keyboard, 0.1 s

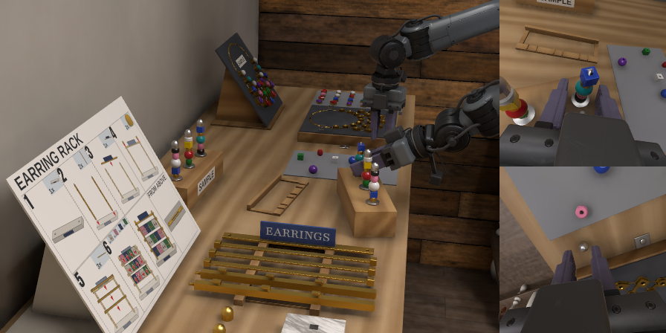R 333 602 1770, 0 100 0, -91 1 42, 25. L 242 577 1495, -80 50 33, 38 0 92, 40. Base. Camera 655, 0 36 93, 100 -1 0

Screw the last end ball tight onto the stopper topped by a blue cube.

R> f3 w1 q1
